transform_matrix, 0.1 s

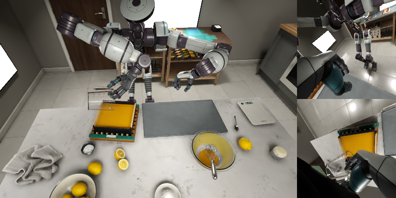R 684 -186 294, 60 -80 4, -2 -7 -100, 43, tips 21 30 153, 30 92 154, 6 94 154. L 576 272 179, -1 0 -100, 65 76 -1, 31, tips 21 -32 153, 30 -83 155, 6 -83 154. Base. Camera 1417 -45 913, -72 7 -70, 10 100 0
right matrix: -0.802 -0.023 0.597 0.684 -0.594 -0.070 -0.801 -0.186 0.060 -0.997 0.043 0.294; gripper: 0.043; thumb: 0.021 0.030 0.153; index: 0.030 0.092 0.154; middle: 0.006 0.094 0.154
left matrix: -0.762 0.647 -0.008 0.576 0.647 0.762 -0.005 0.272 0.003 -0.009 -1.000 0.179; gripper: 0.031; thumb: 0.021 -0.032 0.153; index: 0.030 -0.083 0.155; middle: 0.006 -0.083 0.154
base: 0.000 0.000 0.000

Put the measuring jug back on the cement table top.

right matrix: -0.802 -0.016 0.596 0.684 -0.593 -0.095 -0.800 -0.184 0.070 -0.995 0.067 0.295; gripper: 0.028; thumb: 0.021 0.061 0.143; index: 0.030 0.074 0.150; middle: 0.006 0.079 0.150
left matrix: -0.762 0.647 -0.008 0.575 0.647 0.762 -0.006 0.272 0.002 -0.009 -1.000 0.179; gripper: 0.030
